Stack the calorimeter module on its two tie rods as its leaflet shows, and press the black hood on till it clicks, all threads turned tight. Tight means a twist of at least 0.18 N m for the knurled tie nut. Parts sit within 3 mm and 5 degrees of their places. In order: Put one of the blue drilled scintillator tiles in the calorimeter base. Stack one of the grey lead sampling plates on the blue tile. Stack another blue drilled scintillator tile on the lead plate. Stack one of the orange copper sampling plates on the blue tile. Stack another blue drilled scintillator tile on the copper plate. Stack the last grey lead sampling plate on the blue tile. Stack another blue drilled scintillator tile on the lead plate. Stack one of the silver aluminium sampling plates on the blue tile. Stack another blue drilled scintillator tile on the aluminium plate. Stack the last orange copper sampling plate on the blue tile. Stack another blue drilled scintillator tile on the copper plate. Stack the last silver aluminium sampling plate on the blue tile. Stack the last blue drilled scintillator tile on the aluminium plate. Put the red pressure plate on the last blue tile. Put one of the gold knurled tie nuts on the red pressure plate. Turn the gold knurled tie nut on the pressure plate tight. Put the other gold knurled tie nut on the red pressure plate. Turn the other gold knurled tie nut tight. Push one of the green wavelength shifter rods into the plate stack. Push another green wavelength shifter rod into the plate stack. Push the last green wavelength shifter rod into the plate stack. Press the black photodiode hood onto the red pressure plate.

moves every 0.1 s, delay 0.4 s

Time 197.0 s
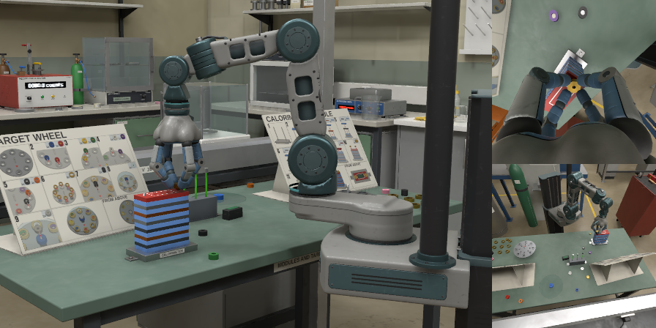C510 R460587665500600500561500421022t500479655i521500654m500520654r479500655e529505656

hold
R500501501500501500500t500499501i498500500m500498500
R500501501500502500500t500505499i490500496m500490496r511500496
R500501500500505500500t500510495i483500491m500483491r518500491
R499501500500510500500t500510495
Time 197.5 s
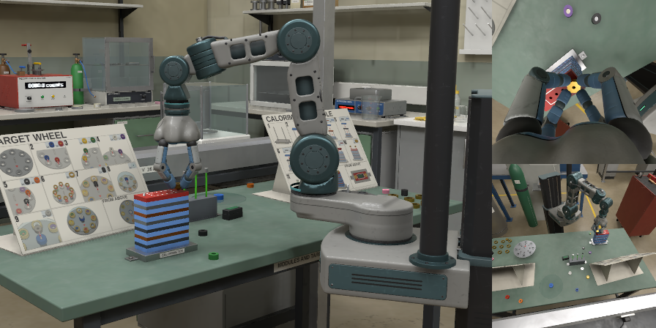C510 R460587665500600500576500435022t500479654i520500654m500520654r479500655e529505657

R500501501500522500500i484500492
R500501501500539500500t500508496e499499491
R500501501500551500500
R500501500500555500500
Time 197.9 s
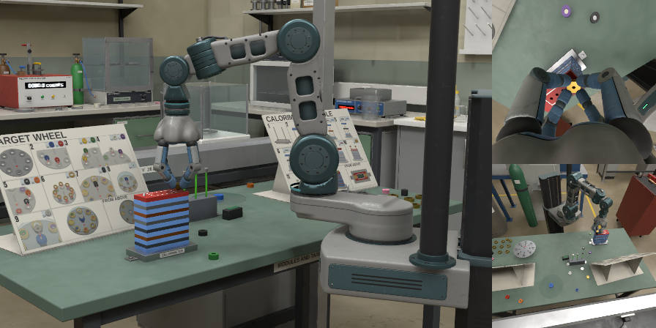C510 R460588665500600500572500431019t500480654i519500654m500518654r481500654e529505657

R500501501500555500500
R500501501500556500500
R500501501500556500500
R500501501500556500500
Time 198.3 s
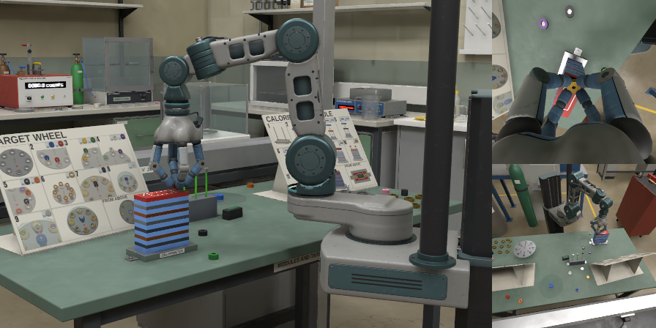C510 R460588665500600500531500405019t500481654i519500654m500518654r481500654e529505654

R500501500500555499500
R500501500500555499500
R500501500500556500500
R500501500500556500500
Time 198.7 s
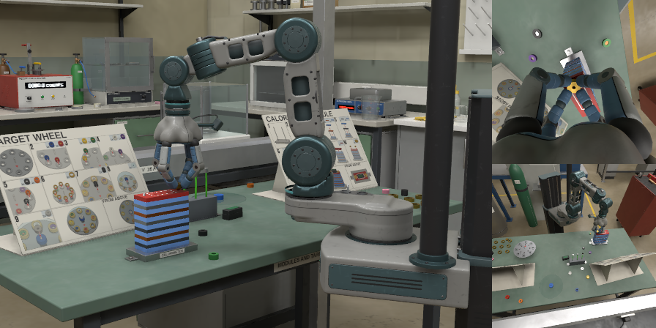C510 R460588665499600500443499418019t500481654i519500654m500518654r481500654e528505650

R500501500500555500500
R500501500500555499500
R500501500500555499500
R500501500500555500500
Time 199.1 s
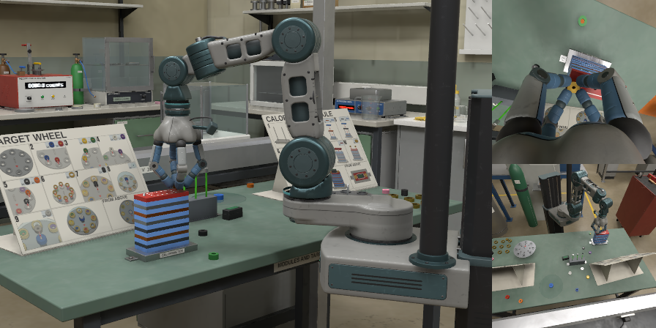C510 R460588665499600500401499486019t500481654i519500654m500518654r481500654e527505646

R501500500500556500500
R500500500500556500500
R500501500500555500500
R500501500500555500500
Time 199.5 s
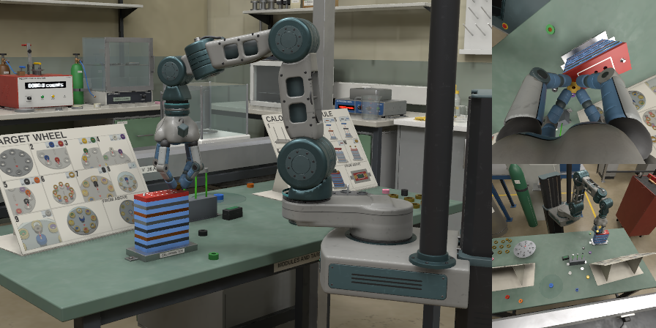C510 R460588665500600500421500562019t500480654i519500654m500518654r481500654e525505642

R500501500500555500500
R500501500500555500500
R500500500500555500500
R500500500500555500500
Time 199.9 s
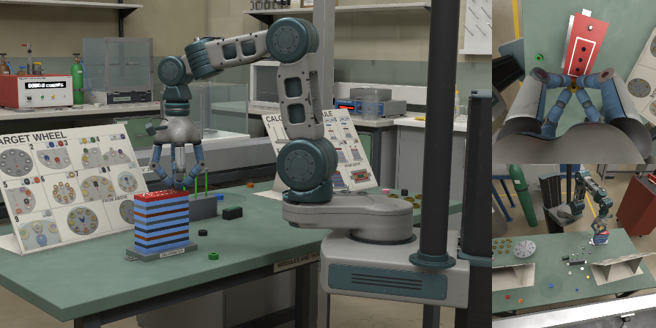C510 R460588665500600500491500600019t500481654i519500654m500518654r481500654e524505638

R500501500500555500500
R500501500501555500500
R499500500501556500500
R499500500500556500500
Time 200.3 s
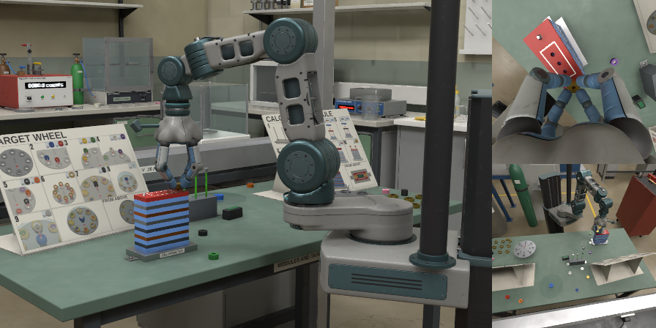C510 R460588665500600500559500581019t500480654i519500654m500518654r481500654e523505635

R499501500500543500500
R499501500500521500500
hold
hold
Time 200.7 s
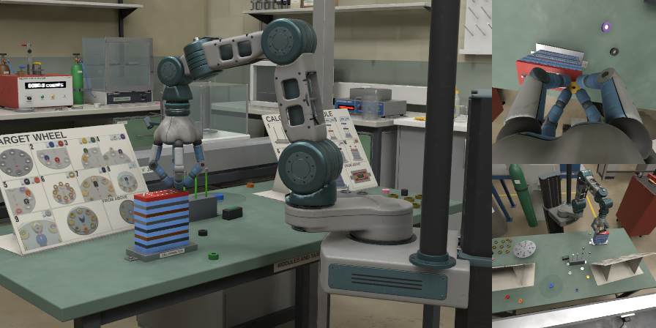C510 R460588665500600500600500502019t500481654i519500654m500518654r481500654e522506632

hold
R500500500500498500500t500504498i492500496m500492496r508500496
R500500500500495500500t500501500i499500500m500499500r499500500
R499500500500485500500t500498500i502500500m500502500r498500500
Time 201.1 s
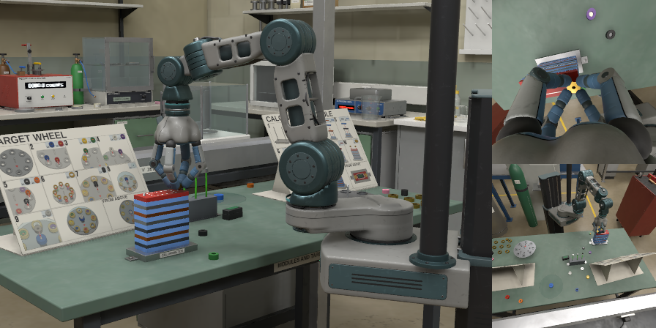C510 R460588665500600500596500473019t500481654i519500654m500518654r481500654e521506632

R499500500500474500500
R500500500500461500500
R500499500500452500500
R500499500500448500500
R500499501500447500500t500501500
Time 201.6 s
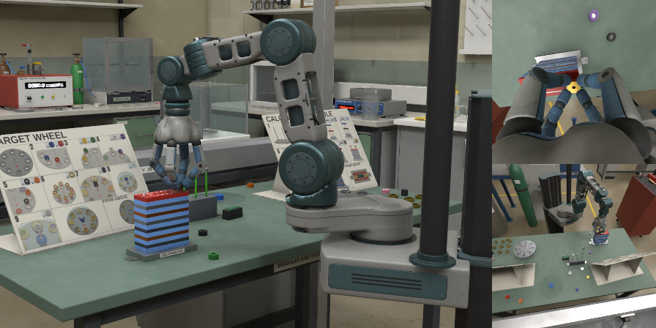C510 R460588665500600500598500479021t500480655i520500655m500520655r479500655e521506632

R500500501500447500500
R500500500499447500500
R500500500499447500500
R500500500500447500500
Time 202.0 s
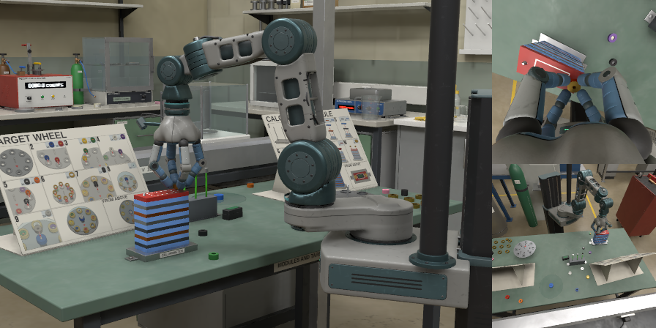C510 R460587665500600500589500546024t500478654i521500655m500521654r479500655e522506634

R500500500500447500500
R500500500500447500500e501500504
R500500500500447500500
R500500500500447500500
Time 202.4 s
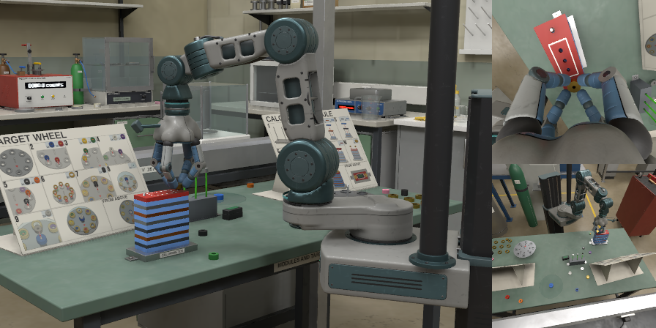C510 R460587665500600500530500595023t500479654i521500654m500521654r478500655e524505636

R500500501500447500500
R500500501500447500500
R500500500500447499500
R500500500500447499500
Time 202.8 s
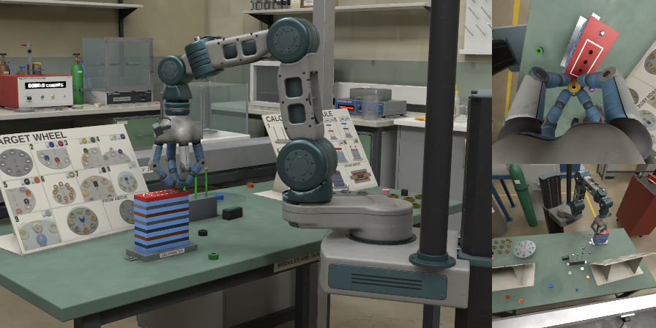C510 R460587665500600500454500589023t500479654i521500654m500521654r478500655e525505638

R500501500500447500500t500499501i502500501m500502501r498500501
R500500500500447500500t500497501i503500501m500503501r497500501
R500500500500447500500t500497501m500503501
R500500500500447500500t500497501i502500501m500502501r498500501
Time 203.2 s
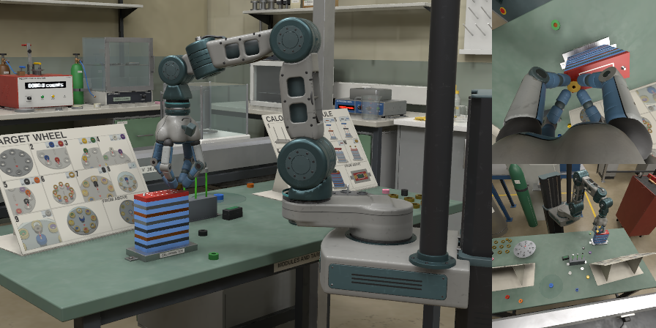C510 R460587665500600500405500530023t500479654i521500654m500521654r478500655e526505642

R500500500500447500500t500497501i503500501m500503501r497500501
R500500500500447500500i504500502m500504502r497500502
R500500500500447500500t500497501r497500501
R500501500500447500500t500498501
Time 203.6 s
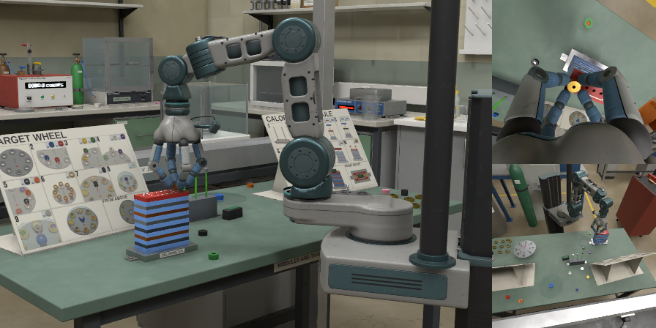C510 R460587665500600500411500453028t500476655i523500655m500523655r476500655e527505646

R500501500500448500500m500502501
R500501500500448500500i501500500
R500501500500447500500
R500501500500450500500
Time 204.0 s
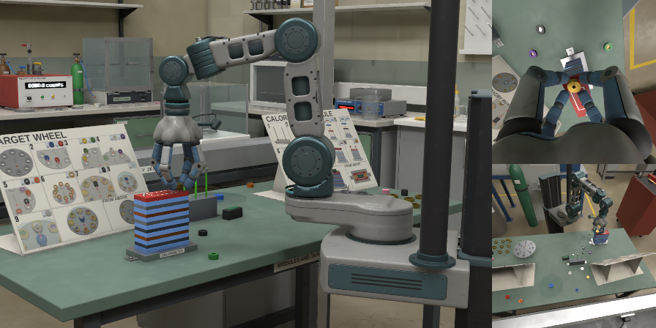C510 R460587665500600500461500408033t500474656i526500657m500526656r474500657e528505651

R500500501500469500500
R500500501500489500500
hold
hold
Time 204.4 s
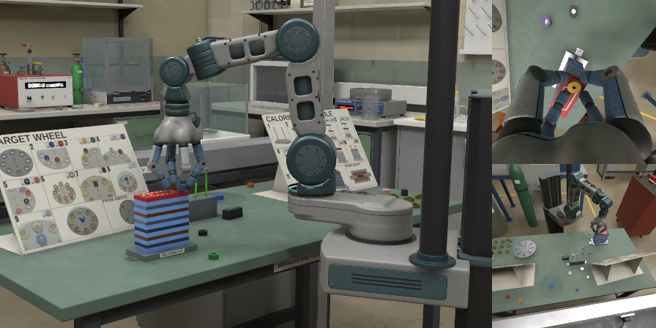C510 R460588665500600500546500411037t500472657i528500657m500528657r472500657e529505655

hold
R501500500500501500500t500504500i496500500m500495500r504500500
R501500500500503500500
R500499500500507500500t500504500i496500500m500495500
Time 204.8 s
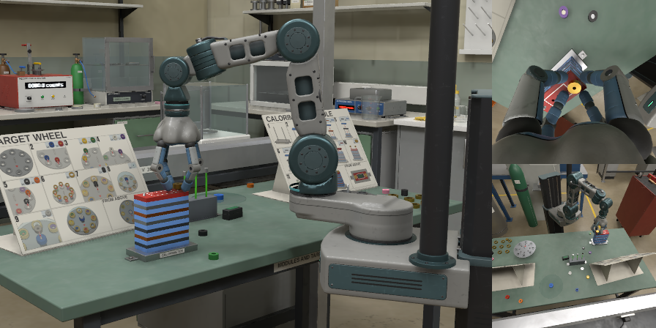C510 R460588665500600500569500428037t500472657i528500657m500528658r472500657e529505656

R500499500500514500500t500504500i496500500m500495500r504500500
R500500499500530500500t500504500i496500500m500495500
R500500499500546500500t500505500i496500500m500495500r504500501
R500500500500553500500t500505500i496500500m500495499r504500500
R500500500500555500500t500499500i495500500m500499499r504500500
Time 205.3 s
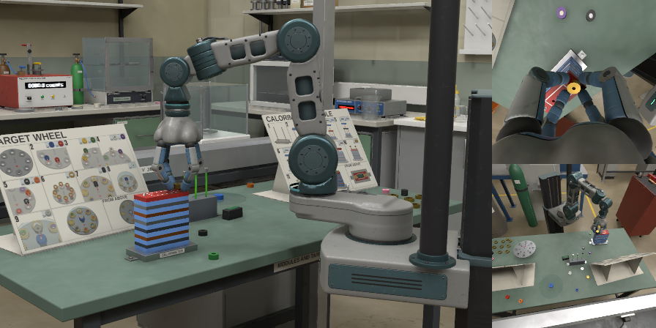C510 R460588665500600500566500425030t500475657i525500657m500524658r475500657e529505656

R500500500500555500500t500503498i496500498m500493497r505500498
R500501500500555500500t500510495i487500493m500484492r513500493e496500487
R500501500500555500500t500516492i479500488m500476487r522500488
R500500500500555500500t500516492i477500487m500475486r523500487
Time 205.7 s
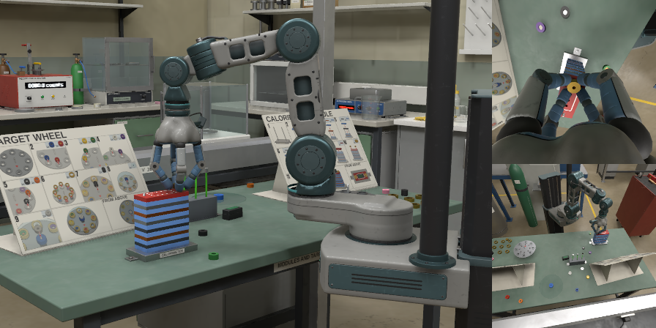C510 R460588665500600500522500402022t500480658i521500657m500520658r479500658e529505653

R500499500500555500500
R500499500500555500500
R500499500500555500500
R500499500500555500500
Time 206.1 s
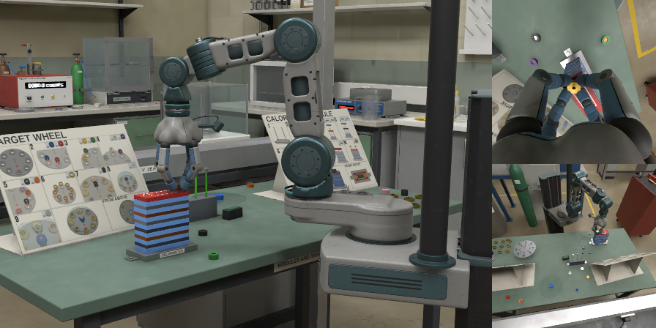C510 R460588665500600500436500423019t500481657i519500657m500519657r481500657e528505648

R500499500500555500500
R500499500500555500500
R500499500500554500500
R500499500500554500500
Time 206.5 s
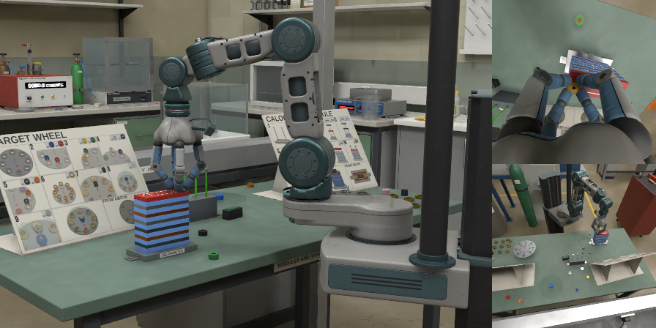C510 R460588665500600500400500494018t500481657i519500657m500518657r481500657e527505644

R500499500500555500500
R500499500500555500500
R500499500500555501500
R500499500500555501500
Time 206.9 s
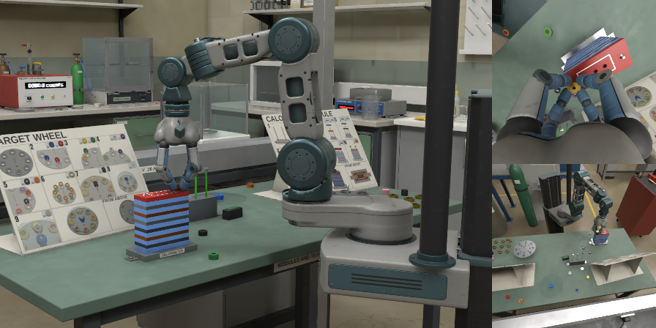C510 R460588665500600500427500568018t500481657i519500657m500518657r481500657e525505641

R500499500500555500500
R500499500500555500500
R500499500500555500500
R500499500500555500500
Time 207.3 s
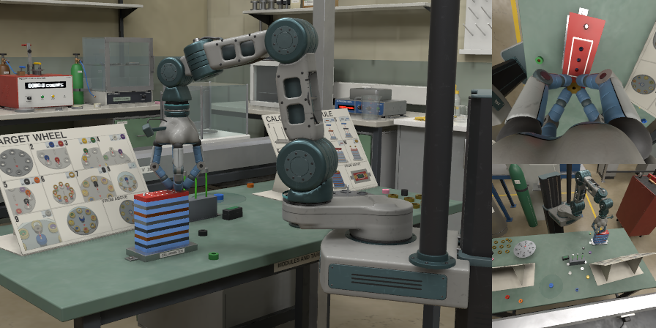C510 R460588665500600500499500600018t500481657i519500657m500518657r481500657e524505637

R500499500500555500500
R500499500501555500500
R500499500501555500500
R500499500500551500500
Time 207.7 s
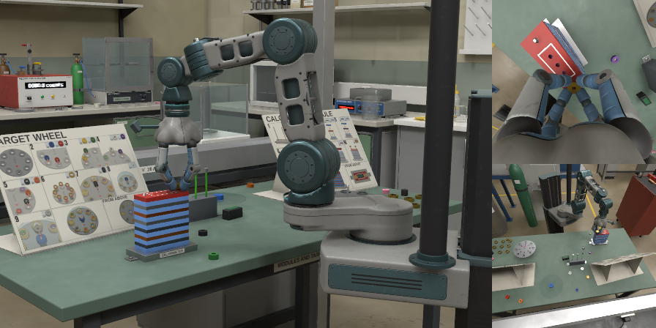C510 R460588665500600500572500570018t500481657i519500657m500518657r481500657e522506634

R500499500500532500500
R500499500500512500500
hold
hold
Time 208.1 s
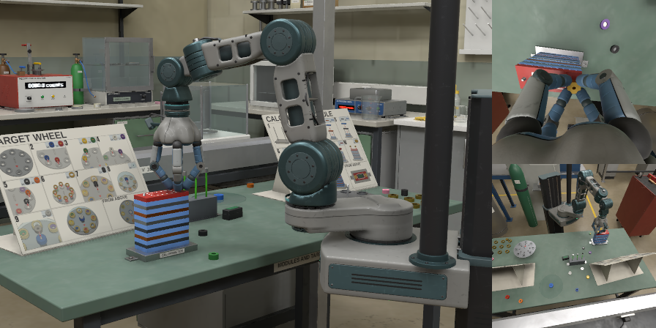C510 R460588665500600500600500496018t500481657i519500657m500518657r481500657e521506632

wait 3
R500498500
hold
hold
R500498500500498500500t500507497i489500494m500487494r512500494
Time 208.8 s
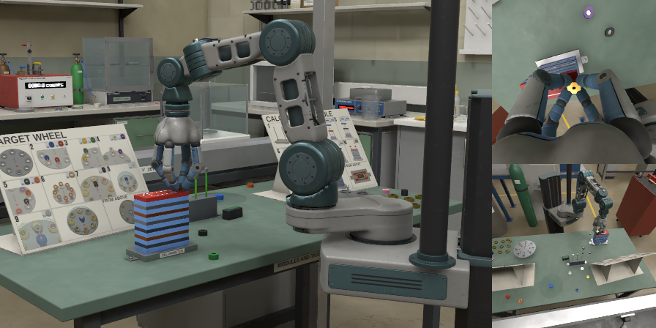C510 R460588665500600500595500468018t500481657i519500657m500519657r481500657e521506631

R500498500500495500500t500499500i501500500m500499500r501500500
R500498500500486500500t500498500i502500500m500502500r498500500
R500498500500474500500t500496500i504500500m500504500r496500500
R500499500500461500500m500503499
R500499500500451500500
R500499500500446500500t500499500m500502500r498500500
R501499500500445500500t500499500i501500500m500502500
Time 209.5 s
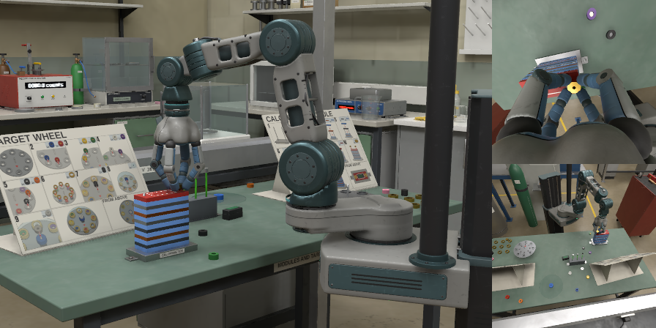C510 R460588665500600500597500477022t500480657i521500657m500520658r480500658e521506632

R501500500500445500500t500499500
R500500501500445500500i501500500r499500500
R500500501499445500500t500499500
R500500500499445500500
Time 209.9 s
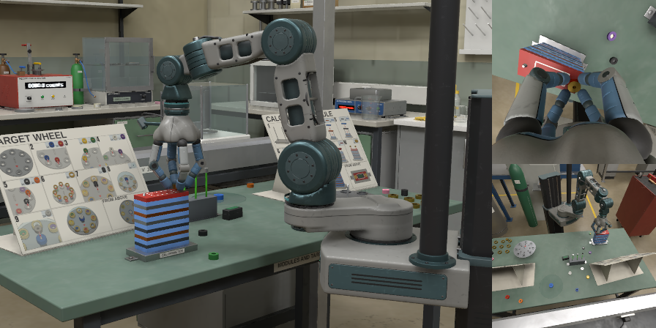C510 R460587665500600500594500533028t500477657i523500657m500523657r477500657e522506633

R500500500500445500500
R500500500500445500500
R500500500500446500500
R500500500500446500500
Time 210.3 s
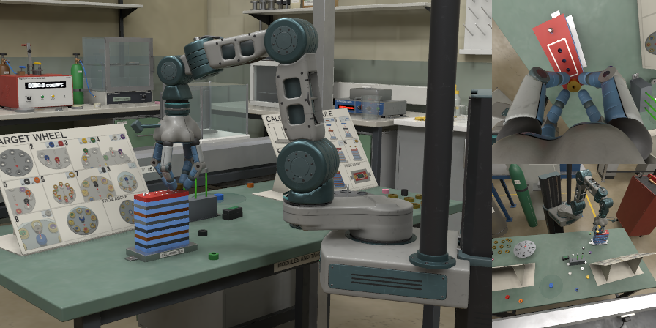C510 R460587665500600500531500595030t500476657i524500657m500525657r476500657e524505636

R500499500500445500500
R500500500500445500500
R500500501500445499500e501500506
R500500500500445499500
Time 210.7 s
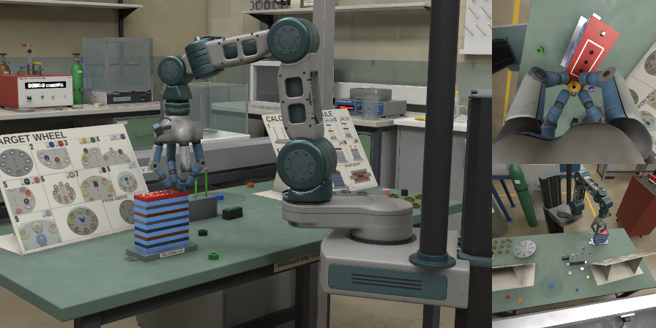C510 R460587665500600500452500588031t500475657i524500657m500525657r475500657e525505639

R500500499500445500500
R500500501500446500500
R500500501500446500500
R500500500500445500500
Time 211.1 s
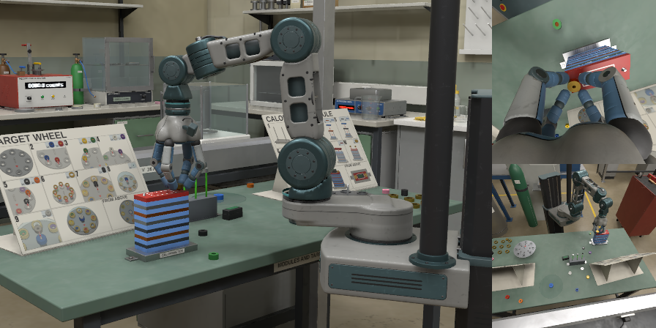C510 R460587665499600500407499536031t500475657i525500657m500525657r475500657e526505643

R500500500500445500500
R500499500500445500500
R500500500500445500500
R500501500500445500500
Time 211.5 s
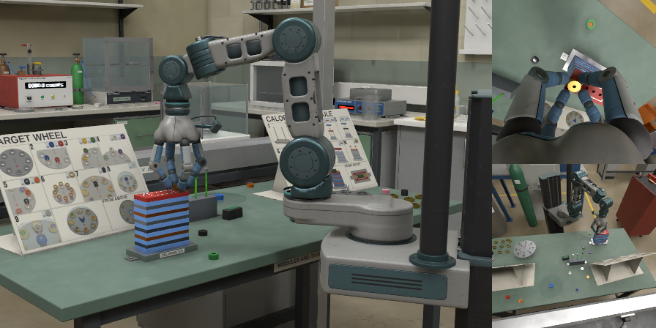C510 R460587665500600500415500448031t500475657i525500657m500525657r475500657e527505647

R500501500500446500500
R500501500500446500500
R500501500500445500500
R500500501500449500500
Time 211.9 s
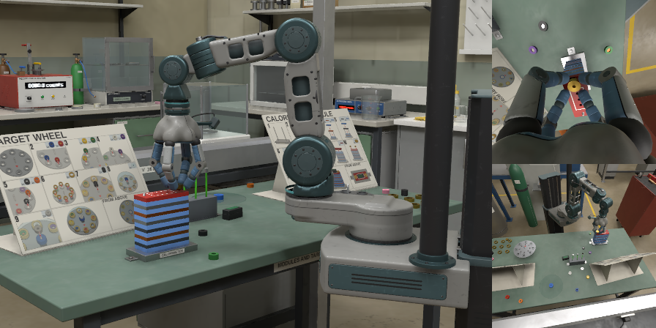C510 R460587665500600500479500402031t500475657i525500657m500525657r475500657e529505651

R500500500500468500500
R500500500500488500500
hold
hold
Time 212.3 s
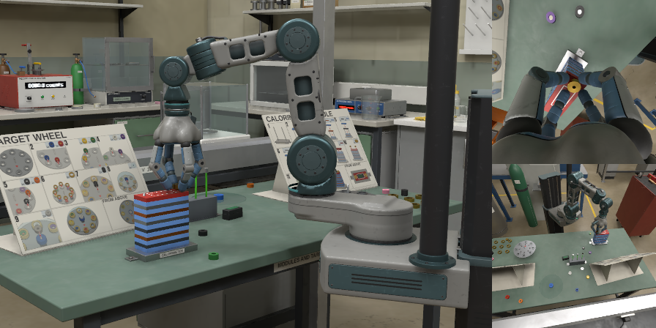C510 R460588665500600500548500412031t500475657i525500657m500525657r475500657e529505656

hold
hold
R500501499
hold
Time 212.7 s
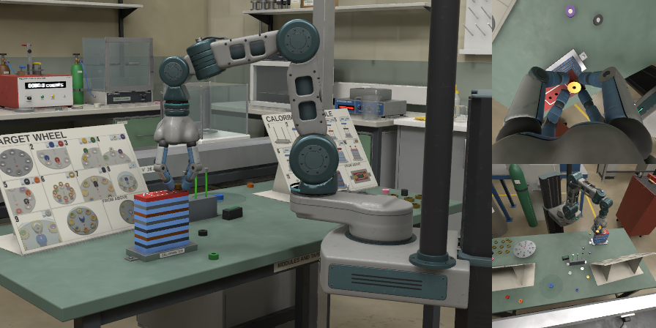C510 R460588665500600500578500437031t500475657i525500657m500525657r475500657e529505657

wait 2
R501500501500501500500t500504500i496500500m500495500r505500500
R500500500500503500500
R500500500500507500500t500504500i496500500m500495500
R500500500500514500500t500504500i496500500m500495500r505500500
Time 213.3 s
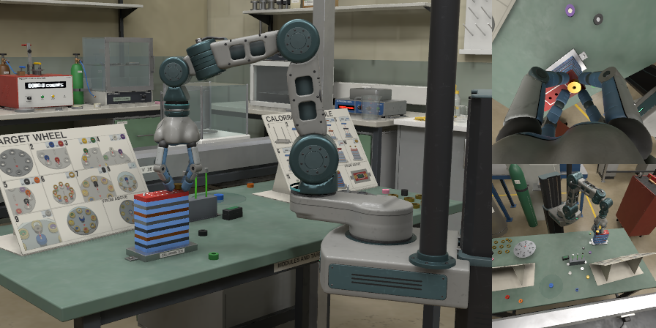C510 R460588665500600500578500437031t500475657i525500657m500525657r475500657e529505657

R500500500500530500500t500504500i501500500m500499500r505500500
R500500500500546500500t500504498i492500497m500491496r508500496
R500500500500554500500t500509494i483500491m500482490r517500490
R501500500500555500500t500514492i476500487m500476486r523500486
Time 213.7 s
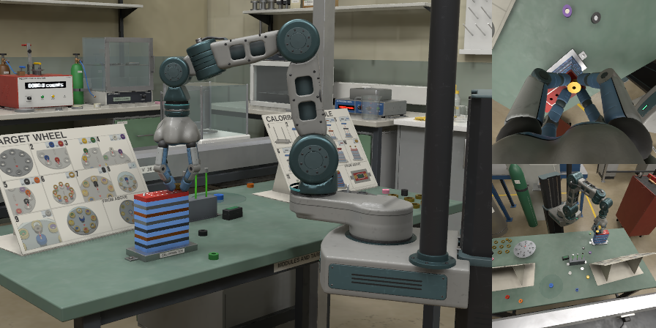C510 R460588665500600500572500431023t500479657i521500657m500521658r479500658e529505657

R500499500500555500500r522500487
R500499500500556500500e497500487
R500499500500556500500i479500488
R501499500500555500500
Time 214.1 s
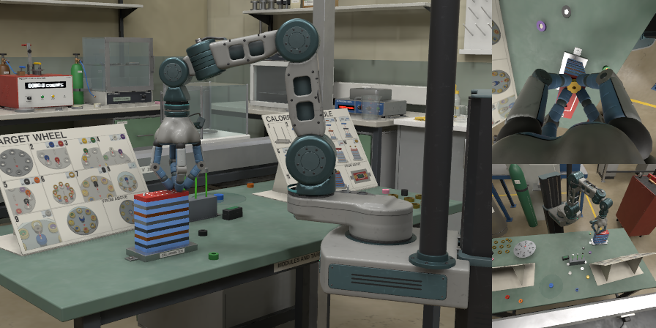C510 R460588665500600500514500401019t500481656i519500657m500518657r482500657e529505654

R501499500500555500500
R500499500500556500500
R500499500500556500500
R500499500500555500500
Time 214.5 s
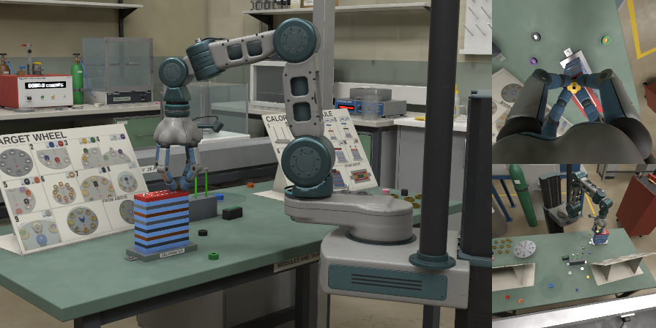C510 R460588665500600500437500422018t500481656i519500657m500518657r482500657e528505649

R500499500500555500500
R500498499500555500500
R500498499500555500500
R500499500500555500500
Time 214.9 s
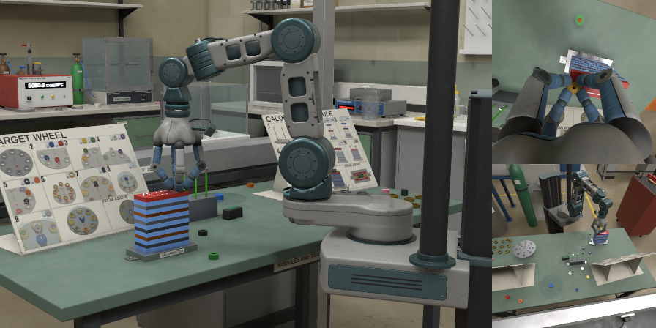C510 R460588665500600500400500493018t500481656i519500657m500518657r482500657e527505645

R500499500500556500500
R500498500500556500500
R500498499500555500500
R500498500500555500500
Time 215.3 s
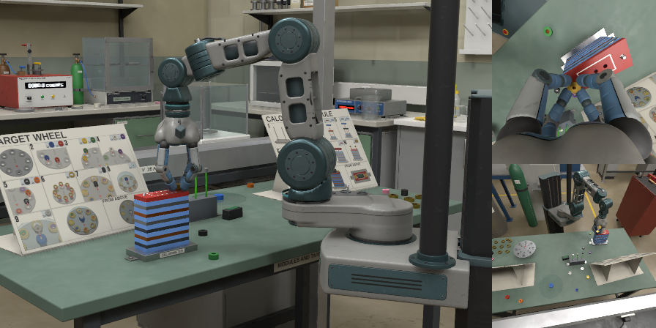C510 R460588665500600500426500568018t500481656i519500656m500518657r482500657e525505641

R499498500500555500500
R499498500500555500500
R499498500501556501500
R499498500501556500500
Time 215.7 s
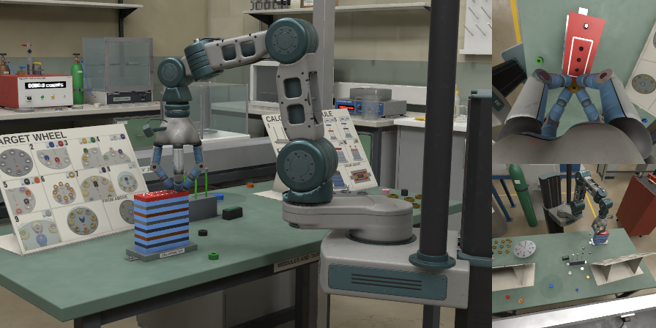C510 R460588665500600500499500600018t500481656i519500656m500518657r482500657e524505638

R500498500500555500500
R500498500500555500500
R500498500501556501500
R500498500501552500500
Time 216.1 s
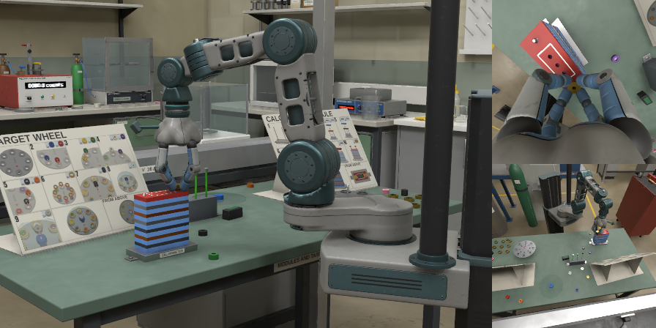C510 R460589665500600500573500569018t500481656i519500656m500518657r482500657e523506635

R500498500500533500500
hold
hold
hold
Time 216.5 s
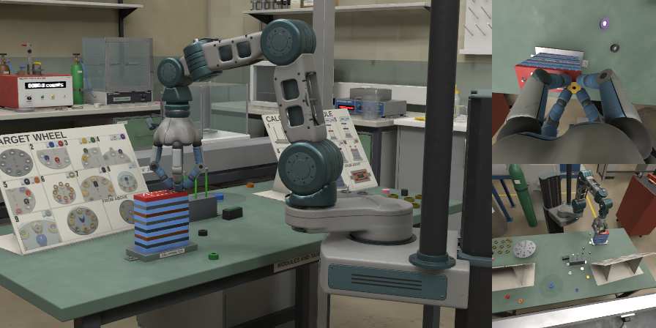C510 R460589665500600500600500504018t500481656i519500656m500518657r482500657e522506632

hold
hold
R500497501
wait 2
R500496501500499500500t500506497i489500494m500489494r511500494
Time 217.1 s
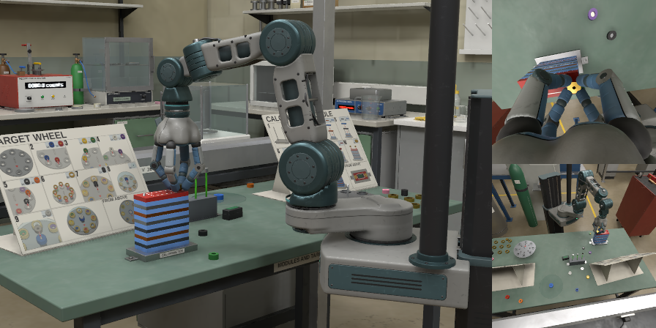C510 R460589665500600500597500476018t500481656i519500656m500518657r482500657e521506632

R500496501500495500500t500499500i501500500m500499500r501500500
R500496501500486501500t500498500i502500500m500502500r498500500
R500496501500474501500t500497500i503500500m500503500r497500500
R501498500500461500500r498500499
R500500500500451499500t500499500m500501499
R500500500500447500500
